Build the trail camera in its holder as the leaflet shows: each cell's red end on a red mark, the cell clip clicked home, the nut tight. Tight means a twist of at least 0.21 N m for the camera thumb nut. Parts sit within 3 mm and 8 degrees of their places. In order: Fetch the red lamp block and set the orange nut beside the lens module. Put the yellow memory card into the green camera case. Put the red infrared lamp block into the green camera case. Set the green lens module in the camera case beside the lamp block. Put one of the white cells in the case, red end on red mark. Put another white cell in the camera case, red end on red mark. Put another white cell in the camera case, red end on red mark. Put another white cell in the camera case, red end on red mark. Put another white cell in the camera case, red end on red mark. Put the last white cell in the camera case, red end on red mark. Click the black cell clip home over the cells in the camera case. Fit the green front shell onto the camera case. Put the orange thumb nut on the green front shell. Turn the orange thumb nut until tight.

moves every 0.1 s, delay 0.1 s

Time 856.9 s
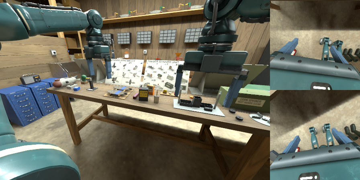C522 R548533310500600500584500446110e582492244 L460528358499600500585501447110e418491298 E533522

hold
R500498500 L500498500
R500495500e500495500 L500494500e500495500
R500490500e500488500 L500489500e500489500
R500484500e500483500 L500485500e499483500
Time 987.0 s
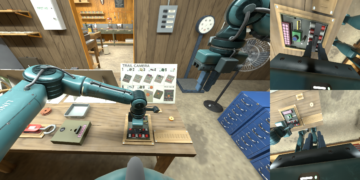C537 R561552317500600500600500497017e619519275 L501619319500600498496498400020e435538308 E500537

L455494501500526501500
L449499501500529501500
L448500501500529500500
L449500501500529500500e456495480
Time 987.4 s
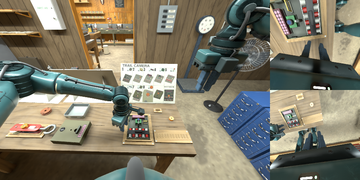C537 R561551317500600500600500497017e619519275 L482616319499600499459499409028e418533304 E500537

L449500501500529501500e460495478
L449500502500529501500e461496475
L448501501500529501500
L449500501500529501500
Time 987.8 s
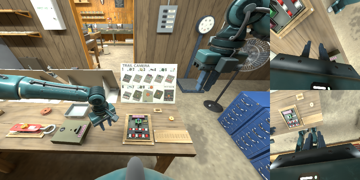C537 R561551317500600500600500497017e619519275 L459616319500600500423500436028e399532294 E500537

L449500501499530501500
L448500501499530501500
L449500501500529500500
L454500501500526500500
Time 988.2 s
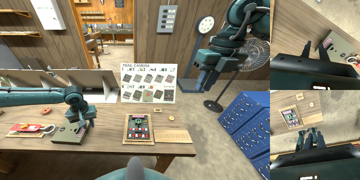C537 R561551317500600500600500497017e619519275 L436616319500600500403500475028e383533279 E500537

L461500501500522501500e485501476
L474502501500515501500
L488504500500508501500
L495504499
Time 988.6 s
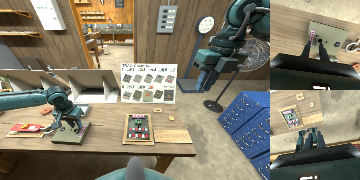C537 R561552317500600500600500497017e619519275 L422617319500600500400500504028e376534268 E500537

L499501500500501500500
hold
hold
hold
L501505501500499500500
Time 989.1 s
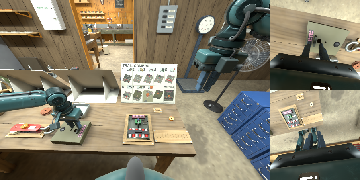C537 R561552317500600500600500497017e619519275 L421617318500600500400500506028e375535267 E500537

L501510501500498500500
L501513501
L501515501500499500500
L500514500
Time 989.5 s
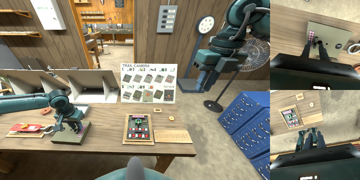C537 R561552317500600500600500497017e619519275 L421622319500600500400500504028e376536269 E500537

L500511500
L500506500
hold
hold
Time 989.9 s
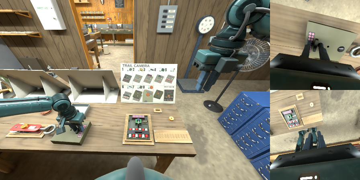C537 R561552317500600500600500497017e619519275 L421626319500600500400500503028e377537270 E500537

L500499500500500500472
hold
L500500500
hold
hold
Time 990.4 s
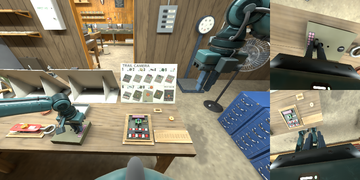C537 R561552317500600500600500497017e619519275 L421625319500600500400500503010e377537270 E500537

hold
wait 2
L500494500
L500486500
L500473500
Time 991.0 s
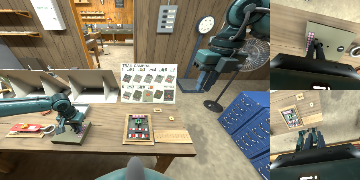C537 R561552317500600500600500497017e619519275 L421625319500600500400500503009e377537270 E500537

L501462500e497486492
L507456502500497501500
L517457504500493501500
L532470508500484500500
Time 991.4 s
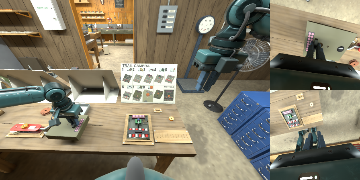C537 R561552317500600500600500497017e619519275 L423609319500600500400500501009e376532267 E500537

L545485511500475500500e525484534
L551495512500472500500
L552499512501472500500
L551501511501473500500
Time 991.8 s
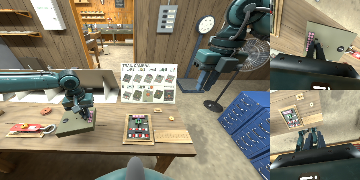C537 R561551317500600500600500497017e619519275 L441600324499600499405499469009e385526280 E500537

L551500511500473500500e540493533
L552500512500473499500e543493530
L552500512501473500500e545497527
L551500511501473500500e545499523
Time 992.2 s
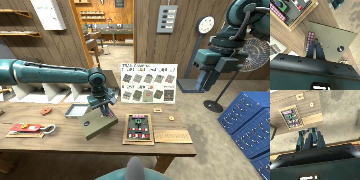C537 R561551317500600500600500497017e619519275 L464601330499600499426498433009e403523295 E500537

L551500511500473499500e547500520
L551500512500473499500e549501517
L551500512500473500500e549503513
L551502511500473500500e551506510
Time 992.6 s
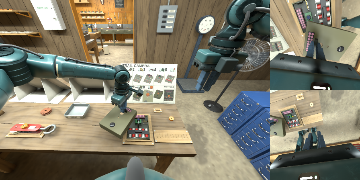C537 R561551317500600500600500497017e619519275 L486601335499600498460497408009e425523304 E500537

L549506510500473500500e549510507
L538516508501480500500e539514504
L525526506501488500500e528517502
L512524504
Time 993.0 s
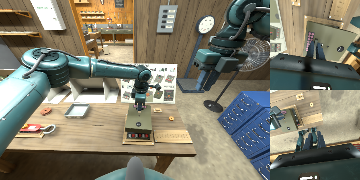C537 R561551317500600500600500497017e619519275 L507604340498600497496497400009e445528308 E500537

L503516501500499499500
L499508500
hold
hold
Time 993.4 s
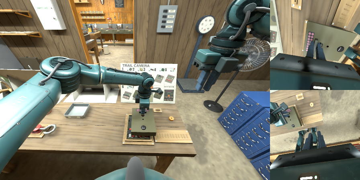C537 R561551317500600500600500497017e619519275 L510612341499600497501497400009e449533308 E500537

hold
hold
L495500499
L490500499
L487502499500500499500
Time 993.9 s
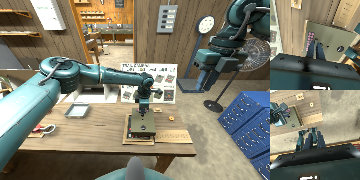C537 R561551317500600500600500497017e619519275 L509612341499600497501497400009e448532308 E500537

L486505498
L491508499
L497508500
L500508500
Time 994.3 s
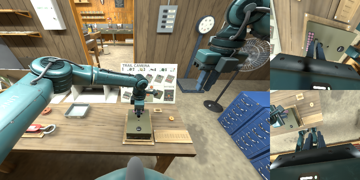C537 R561551317500600500600500497017e619519275 L504614340500600498501498400009e443533309 E500537

L501508500
L500508500
L500507500
hold
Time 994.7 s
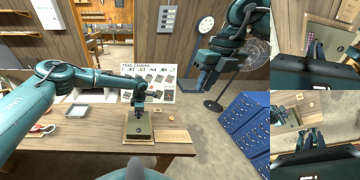C537 R561551317500600500600500497017e619519275 L504618340500600497501497400009e444535309 E500537

L500501499
hold
hold
hold
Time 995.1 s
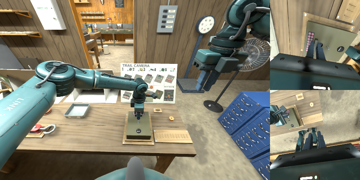C537 R561551317500600500600500497017e619519275 L504619340500600498501498400009e444536309 E500537

L500501500500500500510
L500501500500500500509
hold
hold
R500503502500500500529 L500497500
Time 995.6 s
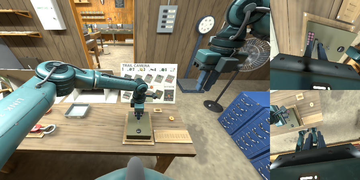C537 R561551317500600500600500497017e619519275 L504619340500600498501498400018e444536309 E500537

R500507504 L500491500e499492499
R500516509 L500480500e499486499
R500526516500501500500 L500468500e496482498
R500535521 L497459499e491476496
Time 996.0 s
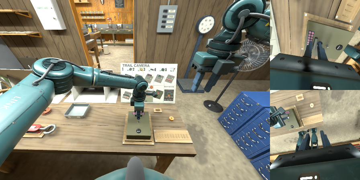C537 R561555319500600500600500497040e619521276 L504614340500600498501498400018e443532308 E500537

R499541524500501500500 L492453498e486472494
R499543525500502500500 L482452494e477471492
R499544526 L469456489e466473489
R499544526501501500500 L459461487500500501500e458476485
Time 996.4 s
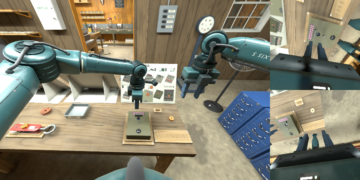C537 R561573329500600499600500495046e617527281 L500595339500600498501498400018e437521306 E500537

R499544526501501500500 L455466485e454479481
R500546523501502500500 L454468484e454482478
R500548519 L453469483500500501500e455485475
R500549513 L452469483e457488472
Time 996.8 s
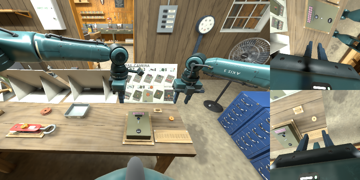C537 R561592340500600499600500493046e613534287 L481578332500600499501499400018e417511298 E500537

R500550507 L452469484e459491470
R499548503 L453468484500499501500
R500543501 L453468484
R500534500 L456471484
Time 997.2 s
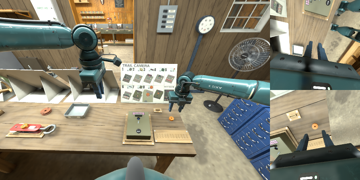C537 R561614344501600499600499493046e610543290 L461564324500600500501500400018e399507284 E500537

R500522500 L461475486
R500512500 L471481490
L481487494e490499486
L490493497500500501500
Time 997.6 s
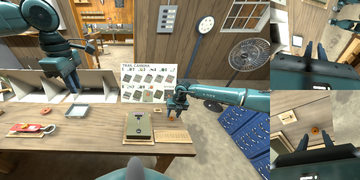C537 R561625344500600500600500493046e609548291 L444553318500600500501500400018e387508273 E500537

L496498499
hold
hold
hold
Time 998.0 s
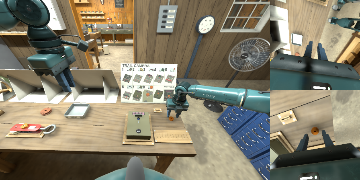C537 R561626344500600500600500493046e609548291 L442552317500600500501500400018e386508270 E500537

R500504500
R500508501500501500500
R500512501
R500514500
R500513499500500501500
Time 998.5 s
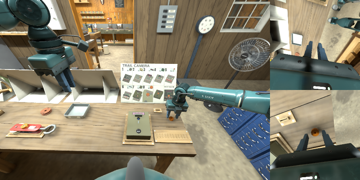C537 R561629344500600500600500492046e608549291 L442552317500600500501500400018e386508270 E500537

R500510500
hold
hold
R500500500500500500471
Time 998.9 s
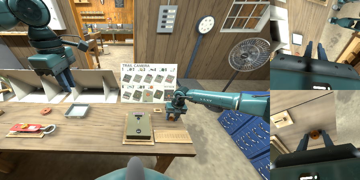C537 R561633344499600500600501492046e607552291 L442552317500600500501500400018e386508270 E500537

hold
hold
hold
hold
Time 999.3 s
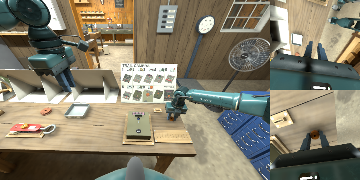C537 R561633344499600500600501492030e607552291 L442552317500600500501500400018e386508270 E500537

hold
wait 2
R500495500
R500487500
R500476500
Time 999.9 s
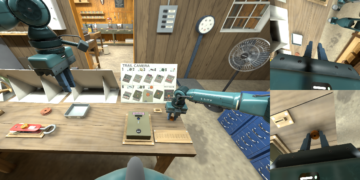C537 R561631344499600500600501492029e608551291 L442552317500600500501500400018e386508270 E500537

R499466500
R492460498500499499500e502480500
R483459496500496499500e496480505
R469471493499488500500e489486510
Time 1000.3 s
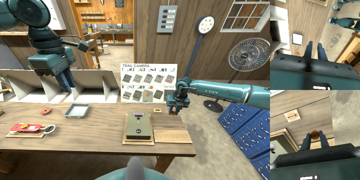C537 R558616343500600500600500494029e609545290 L442552317500600500501500400018e385508270 E500537

R458485491499482500500
R453495490500480500500
R451499489500481500500
R451500489499482500500
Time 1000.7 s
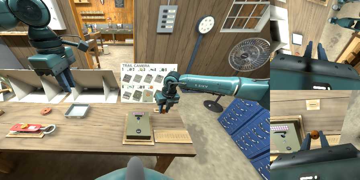C537 R540610339500600500598500520029e602541296 L442552317500600500501500400018e386508270 E500537

R451500489499481501500
R451500489500481501500
R452500490500482500500
R457500491500484500500
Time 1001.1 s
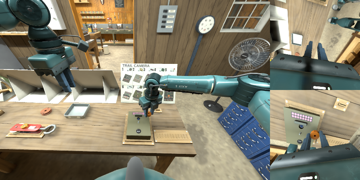C537 R518610334500600499588500547029e587542304 L442552317500600500501500400018e386508270 E500537

R464500492500487501500
R476502495500491501500
R489505497500495500500
R496504499
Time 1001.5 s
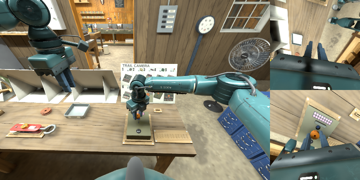C537 R505611332500600499579501562029e575543308 L442552317500600500501500400018e386508270 E500537

hold
hold
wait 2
R503502497501500500500
R506505493e506497499
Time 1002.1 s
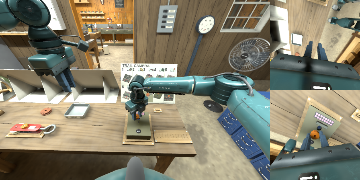C537 R504611331500600499578500562029e574544308 L442552317500600500501500400018e386508270 E500537

R507507492
R505507494
R503507497501500500500
R501508499
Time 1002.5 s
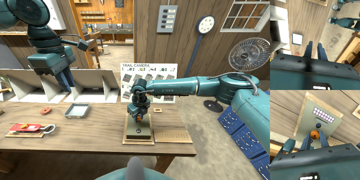C537 R507613329500600500578500562029e576543307 L442551317500600500501500400018e386508270 E500537

R501508500
R500506500
R500504500
hold
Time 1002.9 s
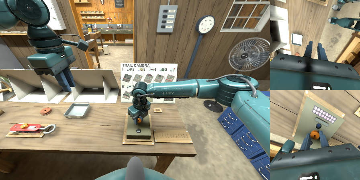C537 R507616328500600500578500562029e577545307 L442551317500600500501500400018e386508270 E500537

hold
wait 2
R501502500500523500500
R501502500499546500500
R501502500499554499500
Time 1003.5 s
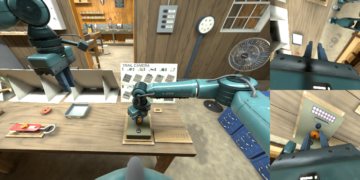C537 R507616328500600501586500551029e577545307 L442551317500600500501500400018e386508270 E500537

R501502500499555500500
R501502500499554500500
R501502500499554500500
R502502500499555500500
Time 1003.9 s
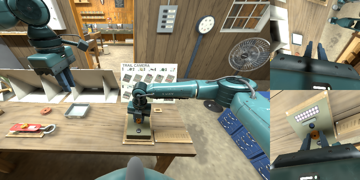C537 R507616328500600500596500472029e577546307 L442551317500600500501500400018e386508270 E500537

R502502500499555500500
R502502500499554500500
R502502499499554500500
R502501499499555500500
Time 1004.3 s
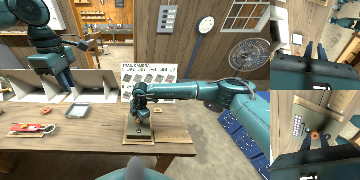C537 R507616328499600500545501411029e577548307 L442551317500600500501500400018e386508270 E500537

R502501499499555500500
R502501499499554500500
R502501499498554500500e499502500
R502502498498555500500
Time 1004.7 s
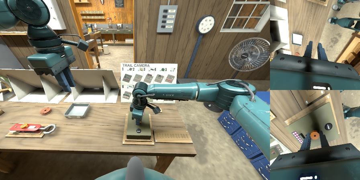C537 R507616328499600501465501406029e578549306 L442551317500600500501500400018e386508270 E500537

R502502498498555500500
R501501498498554500500
R501501498498554500500
R501501498498554500500
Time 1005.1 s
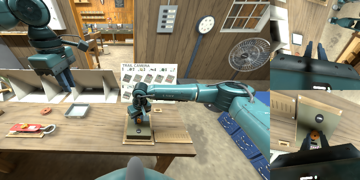C537 R507617329499600502407500462029e578550306 L442552317500600500501500400018e386508270 E500537

R501501498499554500500
R501501498499555501500e502503499
R501501499499555501500
R501501499499554501500
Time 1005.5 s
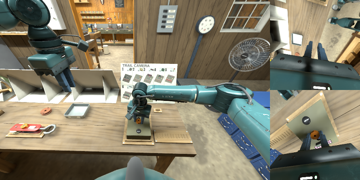C537 R507617328500600501409499543029e578552306 L442552317500600500501500400018e386508270 E500537

R500501499499554500500
R500501499499554500500
R500501499499551501500
R500501499499531500500
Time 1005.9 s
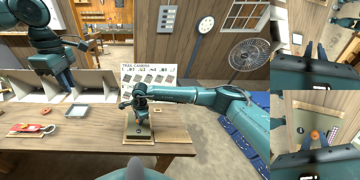C537 R507617328500600501470499595029e578554306 L442552317500600500501500400018e386508270 E500537

R500501500499510500500
hold
hold
hold
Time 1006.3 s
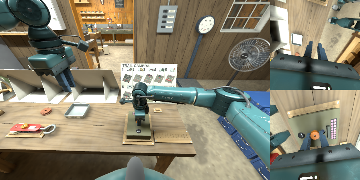C537 R507617328500600501497499600029e578555306 L442552317500600500501500400018e386508270 E500537

R500501500500500500510
R500501500500500500508
R500500500
hold
hold
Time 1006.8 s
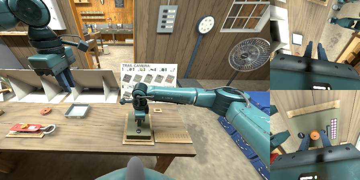C537 R507617328500600501498499600037e578556306 L442552317500600500501500400018e386508270 E500537

R500500500499500501500
R500500500499488501500
R500500500500466500500
R500500500501451500500e499491502
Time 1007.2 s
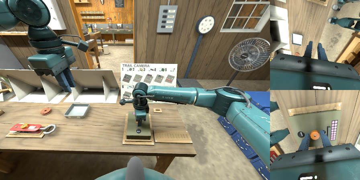C537 R507617328500600500483500599037e578556305 L442552317500600500501500400018e386508270 E500537

R500500500501447500500
R500500500501446500500
R500500499500446500500
R500500500500446500500
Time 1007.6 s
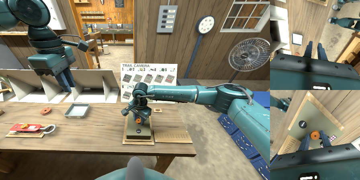C537 R507617328500600500417500555037e578553306 L442551317500600500501500400018e386508270 E500537

R500500501501446500500
R500500500501447500500
R500500499501447500500
R500500500501446500500
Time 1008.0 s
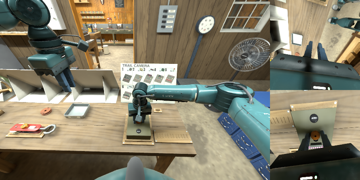C537 R507617328500600500403500477037e578551306 L442551317500600500501500400018e386508270 E500537

R500500500501446500500
R500500500500447500500
R500500500500447500500
R500500500501446500500
